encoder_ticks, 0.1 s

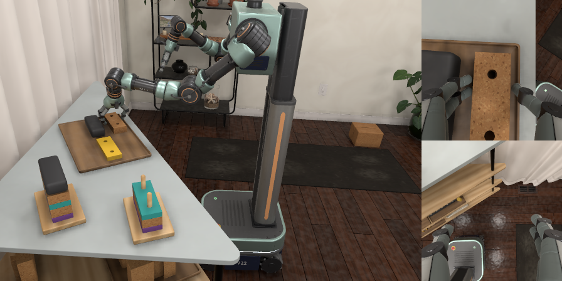R joints 9 40 127 42 -107 114, 469 -338 968, 34 0 -94, 1 -100 0, 126, tips 0 -75 146, 12 74 147, -12 74 147. L joints 39 -11 59 9 -87 36, 652 70 834, 18 -31 -93, -87 -50 0, 66, tips 0 42 145, 12 -41 146, -12 -41 146. Torso joints 708. Base. Camera 251 1523 1546, -3 -87 -48, -100 0 5
2154,2505,3492,2521,826,3341,126,0,-75,146,12,74,147,-12,74,147,2495,1927,2724,2149,1062,2458,66,0,42,145,12,-41,146,-12,-41,146,708,0,0,2048

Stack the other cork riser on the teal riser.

2154,2505,3492,2521,826,3341,126,0,-75,146,12,74,147,-12,74,147,2496,1927,2725,2149,1062,2458,56,0,38,145,12,-36,146,-12,-36,146,708,0,0,2048
